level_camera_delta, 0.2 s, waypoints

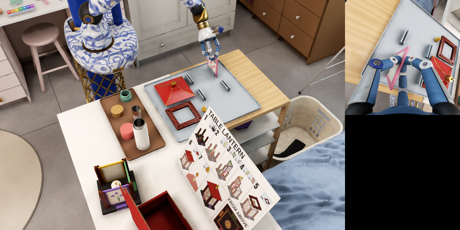R 155 1084 1310, 28 74 -60, -90 -1 -43, 1, tips 0 -11 146, 6 5 145, -6 5 145. Base. Camera 1195, -3 75 66, 100 4 0

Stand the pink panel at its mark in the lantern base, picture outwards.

R499488499500500500499t500516491i486490489m513489491 B500500500
